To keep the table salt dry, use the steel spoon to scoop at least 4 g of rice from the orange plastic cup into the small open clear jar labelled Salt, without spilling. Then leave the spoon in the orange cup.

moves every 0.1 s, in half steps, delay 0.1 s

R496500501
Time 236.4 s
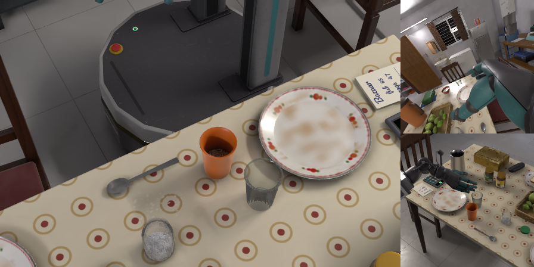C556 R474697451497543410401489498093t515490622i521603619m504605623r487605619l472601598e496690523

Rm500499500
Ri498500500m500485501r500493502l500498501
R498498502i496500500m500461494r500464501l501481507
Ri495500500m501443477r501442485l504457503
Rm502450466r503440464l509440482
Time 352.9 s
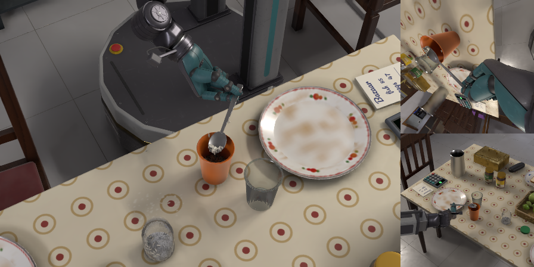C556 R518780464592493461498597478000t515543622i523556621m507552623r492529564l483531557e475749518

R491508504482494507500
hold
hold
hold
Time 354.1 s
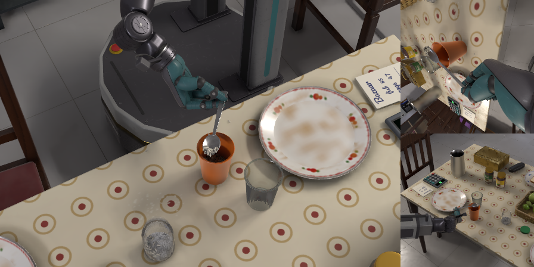C556 R510781459596497474495596472000t515543622i523556621m507551623r492529564l483531557e467750510

R431498425498486500500
R427500418500488500500
R434502413500498500500
R450504415500510500500
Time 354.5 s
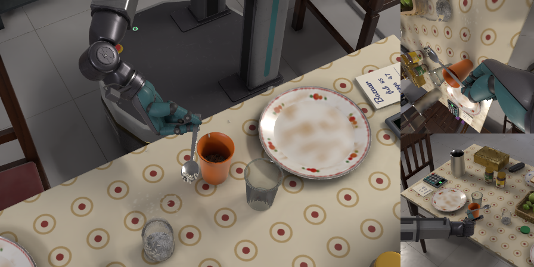C556 R496781443598497483498596471000t515543622i523556621m507552623r492529564l483531557e454751490

R467510422500520500500
R481514431498526500500
R493514445498528500500t504542470i498486495m496475482
R500510461500526500500
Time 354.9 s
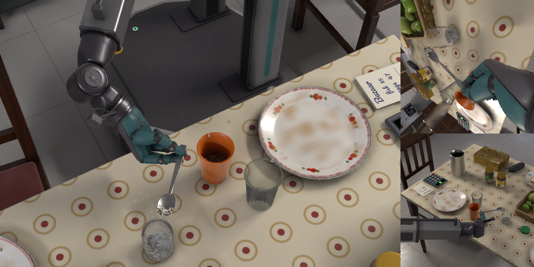C556 R490783426595497469494596471000t515543622i523556621m507552623r492529564l483531557e449753478

R509506475500524500500
R517500485504522499500
R520478490523522488500
R518452489543522478500
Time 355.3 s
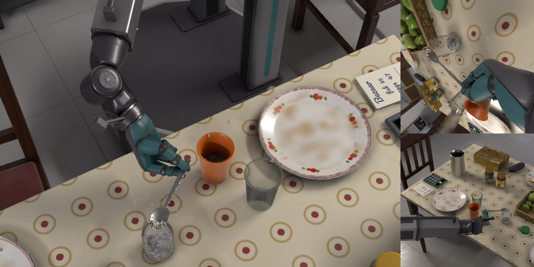C556 R492784420589497454491597476000t515542622i523556621m507552623r492529564l483531557e455754478

R518434481560524467500
R513426468567526460500
R499428453571528453500
R487434442569526449500
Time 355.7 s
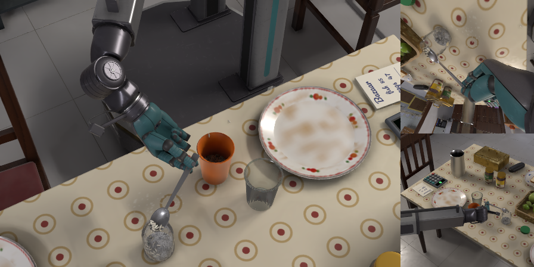C556 R496770414578501437515597520000t515542622i523555621m507552623r492529564l483531557e458740470

R474442438564524447500
R464450436558522446500
R458462443549520451500
R460474453539520457500
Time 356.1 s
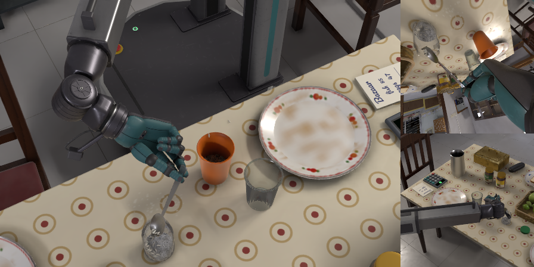C556 R489758399566507425557561555000t515542622i523555621m507552623r492529564l483531557e446732448

R473482470524518470500
R488486487509514487500
R505476507495504505500
R520464524484492517500
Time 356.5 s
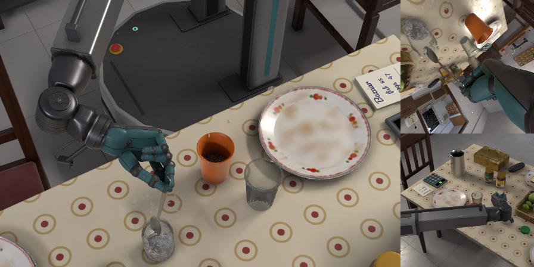C556 R486755394559507420569547555000t515542622i523555621m507552623r492529564l483531557e442733445

R530456543482486521500
R537452558482486519500
R551460584487486512500
R562472606495486505500
